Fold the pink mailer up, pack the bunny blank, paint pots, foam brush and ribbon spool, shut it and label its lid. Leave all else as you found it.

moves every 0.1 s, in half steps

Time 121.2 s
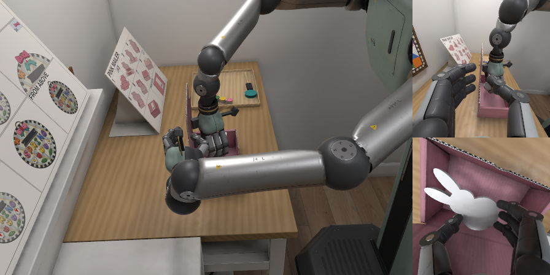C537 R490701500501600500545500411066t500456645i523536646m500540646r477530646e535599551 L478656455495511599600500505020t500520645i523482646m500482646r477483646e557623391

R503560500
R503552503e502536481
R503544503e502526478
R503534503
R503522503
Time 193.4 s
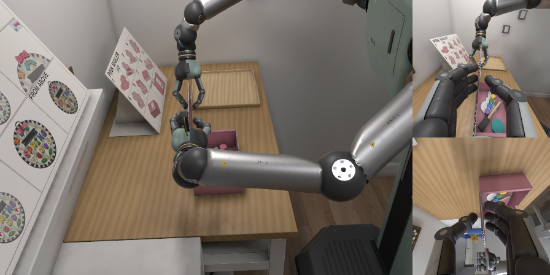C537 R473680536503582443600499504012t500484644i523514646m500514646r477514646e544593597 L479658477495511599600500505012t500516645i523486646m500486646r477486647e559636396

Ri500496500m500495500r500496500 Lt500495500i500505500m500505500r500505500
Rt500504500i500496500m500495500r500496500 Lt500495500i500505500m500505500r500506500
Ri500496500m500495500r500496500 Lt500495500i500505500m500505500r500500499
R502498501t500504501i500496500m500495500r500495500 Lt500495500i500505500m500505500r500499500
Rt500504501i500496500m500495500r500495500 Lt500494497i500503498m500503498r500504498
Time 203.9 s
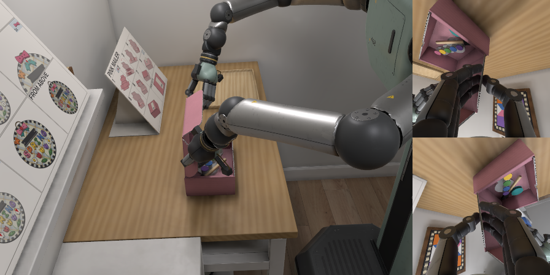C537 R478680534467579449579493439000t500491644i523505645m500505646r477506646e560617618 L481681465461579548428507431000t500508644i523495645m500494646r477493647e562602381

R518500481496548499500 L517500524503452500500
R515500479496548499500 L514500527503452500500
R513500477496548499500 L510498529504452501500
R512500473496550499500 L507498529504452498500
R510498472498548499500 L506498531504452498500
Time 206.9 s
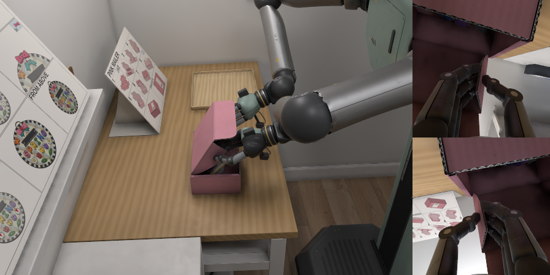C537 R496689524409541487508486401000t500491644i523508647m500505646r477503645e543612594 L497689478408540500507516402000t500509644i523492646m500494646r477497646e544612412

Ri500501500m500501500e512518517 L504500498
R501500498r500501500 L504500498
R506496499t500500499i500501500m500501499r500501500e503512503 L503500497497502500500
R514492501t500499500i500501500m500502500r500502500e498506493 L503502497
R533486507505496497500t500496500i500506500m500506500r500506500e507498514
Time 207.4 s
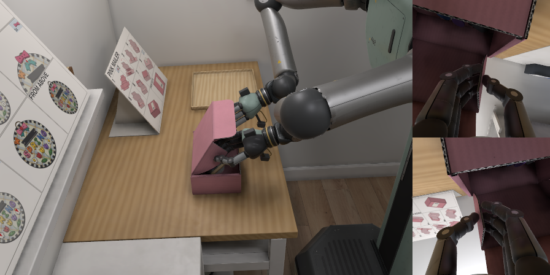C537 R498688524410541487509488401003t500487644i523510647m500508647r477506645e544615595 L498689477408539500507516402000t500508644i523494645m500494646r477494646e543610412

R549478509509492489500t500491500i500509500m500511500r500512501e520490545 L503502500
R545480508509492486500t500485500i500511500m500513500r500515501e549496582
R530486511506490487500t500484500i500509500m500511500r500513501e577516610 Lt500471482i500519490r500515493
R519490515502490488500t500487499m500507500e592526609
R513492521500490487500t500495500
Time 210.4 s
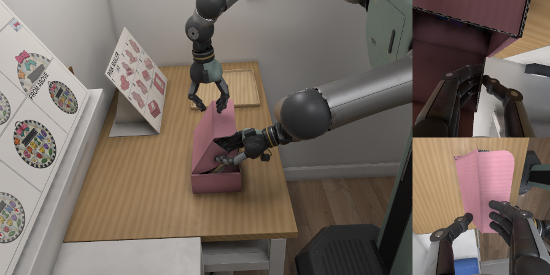C537 R492658500507600495600493504030t500475645i523523647m500523647r477523646e540573554 L498689478408540500506515401000t500508644i523495645m500494646r477493646e544610412

hold
hold
R502508488500502497500e501504477
R501524470499506492500e504508449
R503532461500508490500e503514433
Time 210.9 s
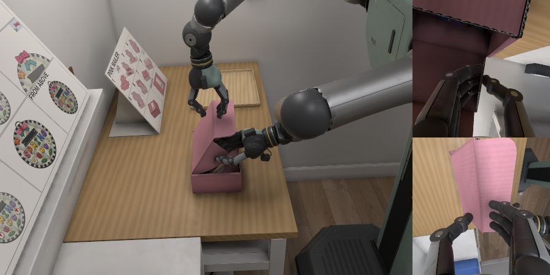C537 R492662495511599495599489501030t500475645i523523647m500523647r477523646e540573549 L498689478408539500506515401000t500508644i523495645m500494646r477493647e544610412

R504530467500508490500e503522440
R505528481499504489500
R509526495500502487500
R507516501499500492500
R504506501500500497500
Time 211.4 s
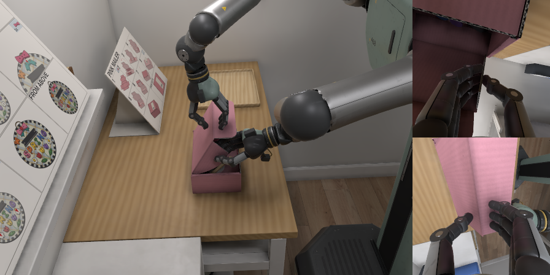C537 R493668491521598495598479499030t500475645i523522647m500523647r477523646e541579537 L498689477408540501506516401000t500508644i523495645m500494646r477493647e544610412

Ri500501500
hold
Lt500473484i500515492m500517491r500518491
Lt500486493i500507496m500508496r500509496
Ri500502500 Lt500501500i500501500m500501500r500501500
Li500499500m500499500r500499500
Ri500502501
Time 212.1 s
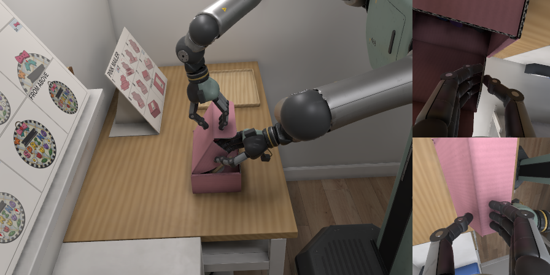C537 R493668491521598495598479498030t500475645i523523646m500523647r477523646e541579537 L498689477408540501506515401000t500511645i523494645m500493646r477491647e544610412

L498500499t500500499i500499500m500499500r500499500
L500500500t500501500i500498500m500498500r500499500
Lt500505499i500494500m500494499r500494499
Lt500510500i500490501m500490500r500489499
Lt500515500i500486501m500488500r500487499
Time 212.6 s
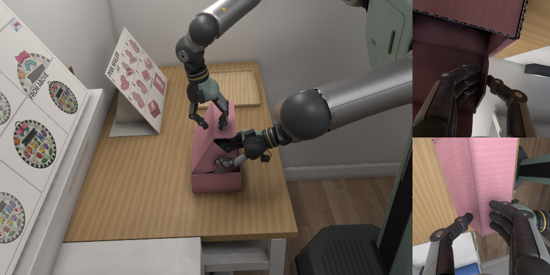C537 R493668491521598496598479498030t500475645i523523647m500523647r477523646e541579537 L498690477408540500506515401013t500517644i523487645m500486646r477484646e543610412

Lt500518500i500485502m500487501r500488500
Lt500518500i500486501m500487501r500486500
Lt500512500i500487500m500487500r500484499
Lt500509500i500487500m500488500r500482499
Lt500508500i500487500m500488500r500481499
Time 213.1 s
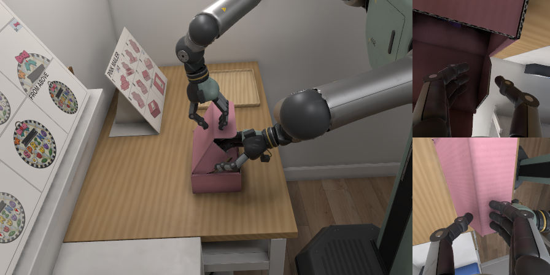C537 R493668491521598496598479498030t500475645i523523647m500523647r477523646e541579537 L498690477408540500506515401051t500536645i523467646m500468647r477462646e543610412

Lm500491500r500484499
Lm500494500
hold
Lr500500501
Lr500503501
L503498500r500505501
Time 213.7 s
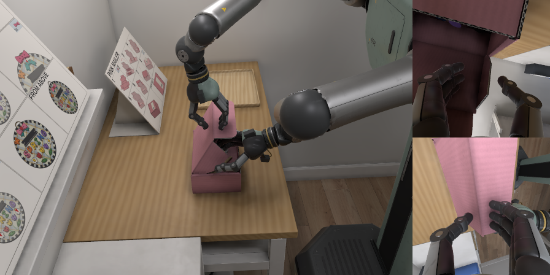C537 R493668491521598496598479498030t500475645i523523647m500523647r477523646e541579537 L498689477408540500506515401063t500541645i523460647m500461647r477451646e543610412

L511494499r500506501
L524488499r500506500
L538482498495508493500r500506500
L548478498486522483500r500505500
L541478497488526480500r500504500e500412484
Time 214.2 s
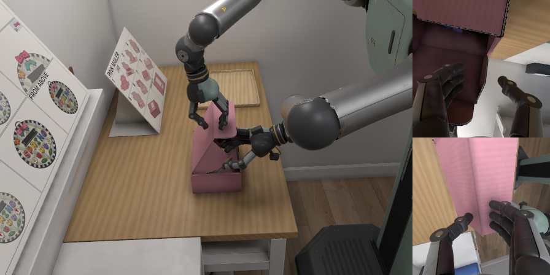C537 R493668491521598496598479498030t500475645i523523647m500523647r477523646e541579537 L505687476411546505499510400063t500541645i523460647m500461647r477459646e546610405

L525484489494522482500e490354525
L512488479497518482500r500501500e496332543
L507490472498514480500r500499500e524388486
Ri500500501 L507488472500514482500e544452428
L504486464501520480500e561478397
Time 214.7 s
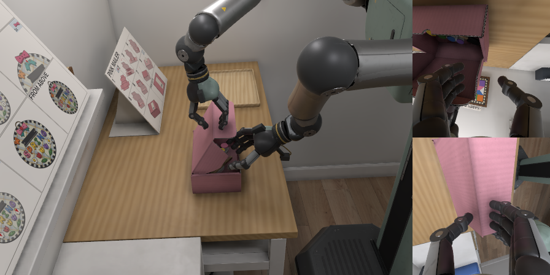C537 R493668492521598495598479498030t500475645i523524647m500523647r477523646e541579537 L509684472421559517485508401063t500541645i523460647m500461647r477461646e550580402

L493480452499532476500e587482375
R504502501 L485476443497542472500e604492373
L472474443489552473500r500500501e591506402
Ri500501500 L458478447477562478500e558518439
L454488462475568490500e521534471
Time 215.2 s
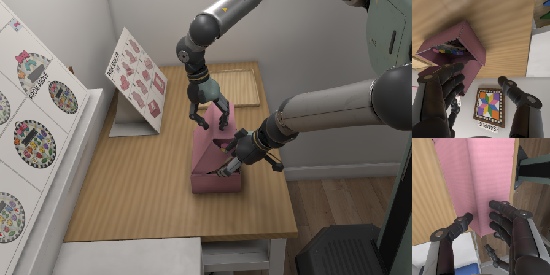C537 R494668491521598496598479498030t500475645i523523647m500523647r477523646e541579537 L505679458447576537451508413063t500541645i523460647m500460647r477459647e572579375

L451498475477572499500r500501500e496546489
L453504485479574506500e478542508
L455508489482574509500e461524528
Ri500499499 L457512496484574513500e451518540
L456516503484574516500e444512552
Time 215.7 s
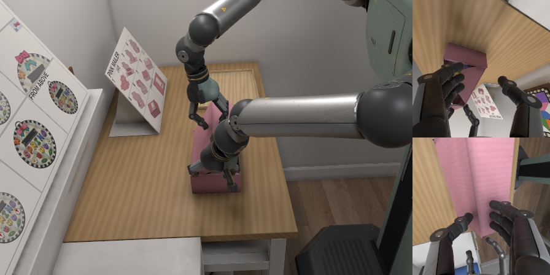C537 R493668491521598496598479498030t500475645i523524647m500523647r477523646e540579537 L492680452475584548407493464063t500541645i523460647m500460647r477460647e566588378

L459526513486574517500e435504573
L458530520489572520500e436512577
L459536528489574522500e437526583
Ri500500501 L462544534491574524500e439536593
L463548539494574526500e445540598
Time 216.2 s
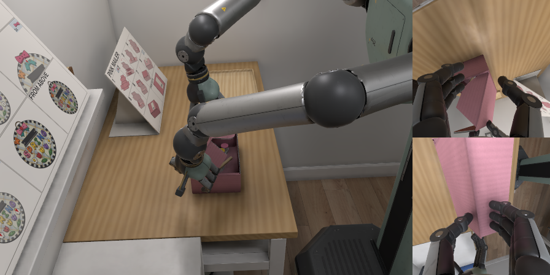C537 R493668491521598495598479498030t500475645i523523646m500523647r477523646e540579537 L479691458497587549413474541063t500541645i523460647m500460647r477460647e549592399

L463550542496574527500e452546606
L462550543494572526500e456556619
L466548542495570525500e467564625
L480528528497544516500e484546585
L494506511e494522536
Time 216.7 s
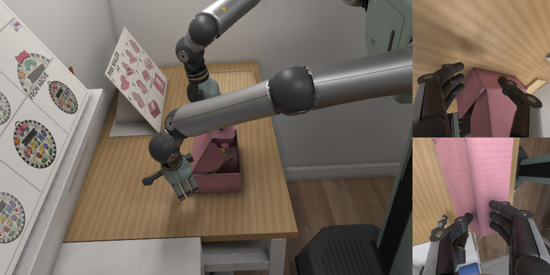C537 R493668491521598495598479498030t500475645i523523647m500523647r477523646e540579537 L470703468508589545458462582063t500541645i523460647m500460647r477460647e539605426

hold
L504498498
L503498500499500502500
hold
L503500503
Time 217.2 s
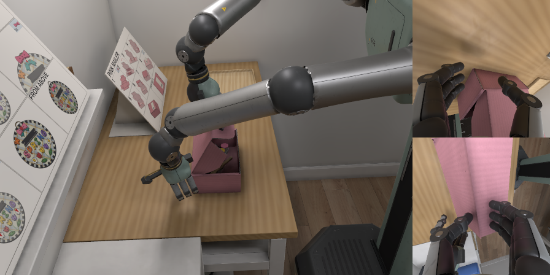C537 R493668491521598495598479498030t500475645i523523647m500523647r477523646e541579537 L470704468508590544461462584063t500541645i523460647m500460647r477460647e539605427

L512508505
L521518509
L525522510
L524520509
L522514508
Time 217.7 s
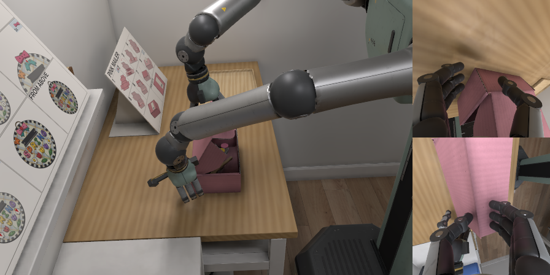C537 R493668491521598495598479498030t500475645i523523647m500523647r477523646e541579537 L473708469507590544460462584063t500541645i523460647m500460647r477460647e540606424

R505502504499500502500 L520508504
R512510505500500513500 L514502501
R519518505500500528500
R520520504499500536500
R520518501499500536500
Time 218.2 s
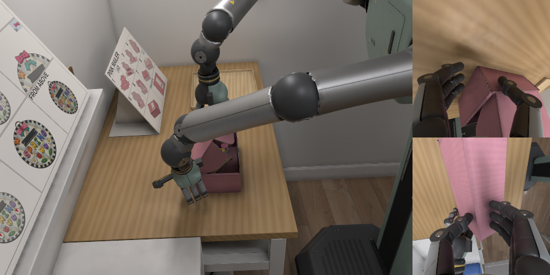C537 R496671492504600496600496498030t500475645i523523647m500523647r477523646e539577551 L476710470507590544460462584063t500541645i523460647m500460647r477460647e540605422

R521520499499500538500
R518522500501500537500
R516528500500500534500
R516536500499498533500
R514542501499500530500
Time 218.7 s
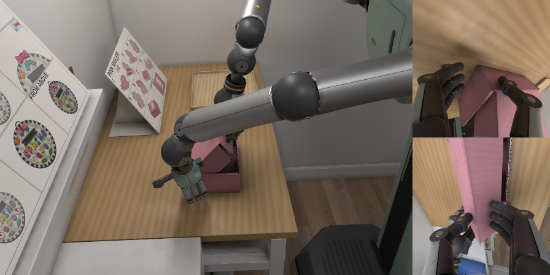C537 R500678491471595496596529499030t500475645i523524647m500523647r477523646e538577558 L476710470507590544460462584063t500541645i523460647m500460647r477460647e540606422

R514544501500500526500
R517544501501500527500
R522544502501500530500i500499499
R524544502502500533500 Lt500501501
R524538502502500533500
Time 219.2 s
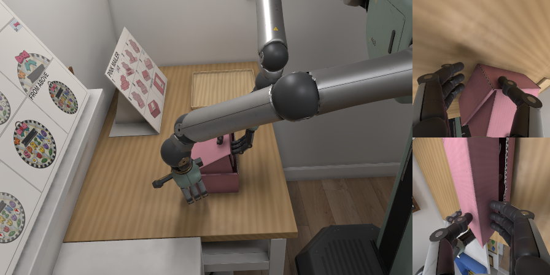C537 R504689491446584496584554498031t500475645i523524646m500524647r477523646e537583553 L476710470507590544460462584063t500541645i523460647m500460647r477460647e540606422

R517524501501500521500i500498500r500499501
R507510501t500503499
R502502501500500503500
Rr500499500
Rt500504499m500498500
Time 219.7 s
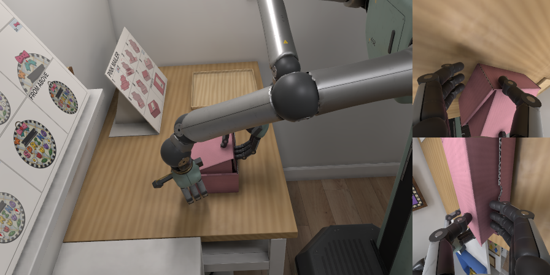C537 R507692491439579495579561499032t500474645i523524647m500524647r477524647e537586548 L476710470507590544460462584064t500542645i523460647m500460647r477460647e540606422

R500502503501500498500
R499504502502502476500t500504499i500497500e499494520
R497508503501502452500 Lt500499499
R496508502501502442500t500504499r500498499
R496508502501500436500i500499500
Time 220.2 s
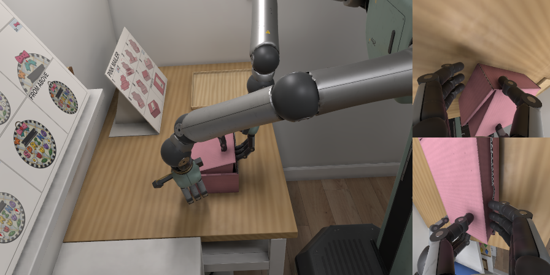C537 R506694491469595498595531498027t500477644i523521647m500522647r477522647e536586554 L476710470507590544460462584064t500542645i523460647m500460647r477460647e540606422

R494508501499500435500i500501500m500501500r500500499
R492508501498500436500m500501500r500501500
R492516501499500445500t500499501
R492522501498500455500i500501500
R497516500499500473500t500497501
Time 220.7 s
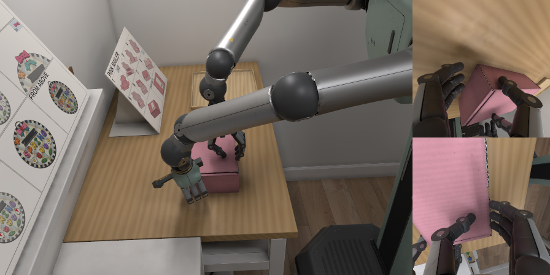C537 R504697491519598497598481498024t500481643i523523647m500523647r477523646e536594547 L476710470507590544460462584063t500541645i523460647m500460647r477460647e540606422

Rt500495502
Rt500493503
Rt500492503
R504506501t500491503 L502496501
R504488501t500490503 L494482495
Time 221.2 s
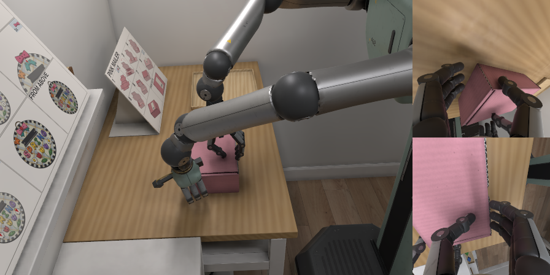C537 R505697491520598497598480498025t500480643i523523647m500523647r477523646e536595545 L476709470507590544460462584063t500541645i523460647m500460647r477460647e540606422

R505464504t500490503 L486462486500498500500t500500501
R499448520497502503500t500495501 L489450478501492498500
R494448539495504509500t500501500e500456554 L502446473501482498500
R488456562494508513500t500503499e501462581 L514444467501472496500
R484462580493510518500 L521440462501464493500
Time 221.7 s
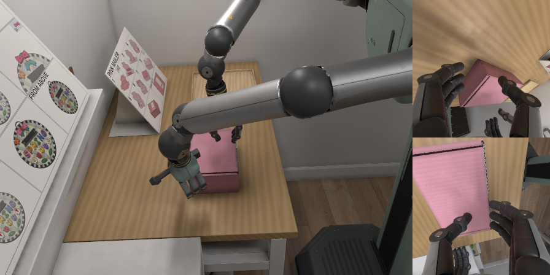C537 R502685501512599493599487495032t500473646i523523647m500523647r477523646e536585558 L475695462502589545446463575063t500542645i523460647m500460647r477460647e543597412

R480466590493510521500 L523440459501458493500
R479466592493510521500 L524440458501456493500
R479466589491510521500t500501500 L526442459502458491500
R477466590492510522500 L527440458502456491500
R479466589493510521500 L526440459502456491500
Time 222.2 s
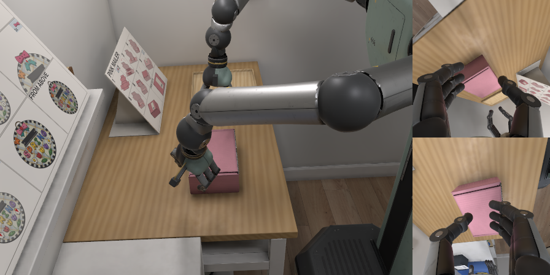C537 R495677523493599486599505486031t500475645i523523647m500523647r477523646e543580589 L481681452490589545419467549063t500541645i523460647m500460647r477460647e555589390

R480468587493510521500e543488582 L523444459501460493500
R487480557494506513500 L516464474501476496500
L508486494501492498500
R499500502
hold
